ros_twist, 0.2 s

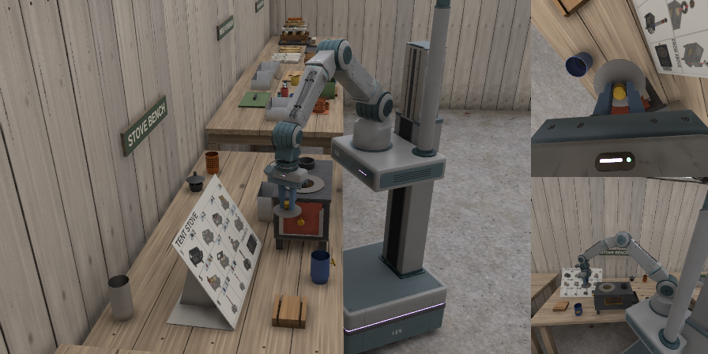R 562 347 888, 0 0 -100, 61 -80 0, 21. Base. Camera 1087 1587 1625, -31 -85 -43, -94 35 -2

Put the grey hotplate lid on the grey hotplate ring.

twist: {linear: {x: -0.154, y: -0.185, z: 0.133}, angular: {x: 0.01, y: -0.01, z: -0.15}}
gripper: {position: 0.000}
cmd_vel: {linear: {x: 0.000, y: 0.000}, angular: {z: 0.00}}
